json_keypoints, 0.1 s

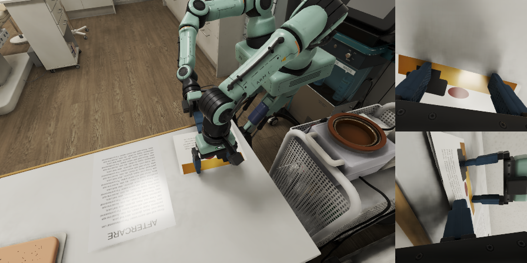R 403 319 806, 8 93 -35, 3 35 94, 0. L 412 451 793, 0 -1 -100, 100 0 0, 94. Camera 553 759 1308, -20 -64 -74, -95 33 -3
{"right": {"points": [393.7, 206.7, 848.7, 402.5, 315.0, 796.8, 403.1, 322.0, 815.5]}, "left": {"points": [412.2, 451.2, 913.2, 469.1, 450.4, 793.2, 355.2, 450.7, 793.2]}}

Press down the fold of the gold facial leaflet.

{"right": {"points": [394.8, 209.1, 835.0, 403.7, 317.4, 783.1, 404.3, 324.5, 801.8]}, "left": {"points": [411.8, 452.9, 902.2, 468.5, 452.5, 782.1, 354.5, 452.7, 782.4]}}
